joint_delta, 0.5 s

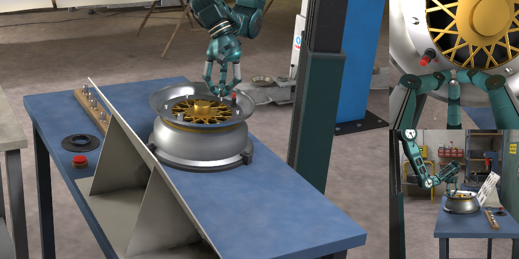R joints -59 15 107 43 -111 115, 207 353 137, 0 1 -100, 81 -58 0, 8, tips 0 -13 151, 11 6 151, -10 6 151. Torso joints 824. Base. Camera 264 2001 813, 1 -90 -44, -100 -3 4

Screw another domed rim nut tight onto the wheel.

R497494503498500502507t500522487i476483481m525482480 B500500500
